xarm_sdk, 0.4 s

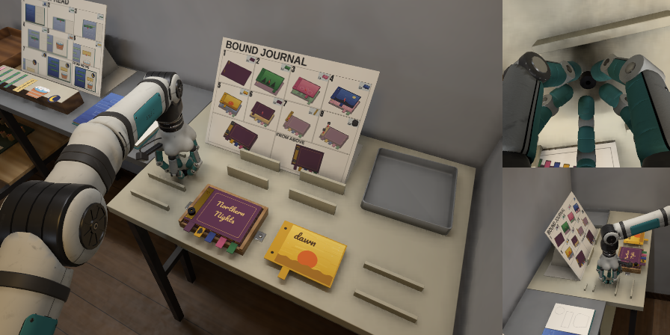R 592 523 27, 0 0 -100, 68 73 0, 27, tips 0 -22 146, 20 -6 146, 13 17 146, -12 17 146, -21 -7 146. Base. Camera 346 -121 703, 41 56 -72, 78 -62 -3
arm.set_servo_cartesian([591.5, 522.7, 26.9, 180.0, -0.1, 136.9])
arm.set_gripper_position(146)
arm.move_thumb(0.0, -21.8, 146.1)
arm.move_index(20.2, -6.4, 146.2)
arm.move_middle(13.1, 17.3, 146.3)
arm.move_ring(-12.5, 17.3, 146.2)
arm.move_little(-21.1, -7.0, 146.2)
base.move(0.0, 0.0, 0.0)

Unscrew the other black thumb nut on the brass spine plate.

arm.set_servo_cartesian([579.4, 493.2, 56.9, 180.0, 0.0, 95.7])
arm.move_thumb(0.0, -21.1, 146.2)
arm.move_index(20.0, -6.6, 146.4)
arm.move_middle(13.6, 18.2, 146.4)
arm.move_ring(-12.7, 17.4, 146.2)
arm.move_little(-20.9, -7.1, 146.2)
base.move(0.0, -0.1, 0.0)
